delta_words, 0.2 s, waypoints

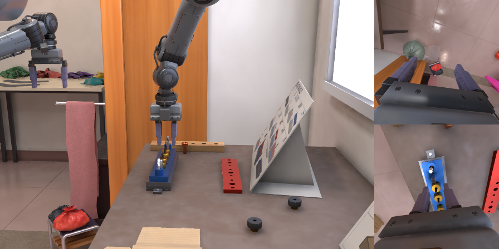R -66 378 1255, 1 100 0, 100 -1 -6, 36. L -481 217 1406, 0 100 0, -100 0 -5, 94. Base. Camera 466, 0 25 97, 100 0 0

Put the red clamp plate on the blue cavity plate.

R right 23 up 13 near 9 open 30 L right 0 B500500500
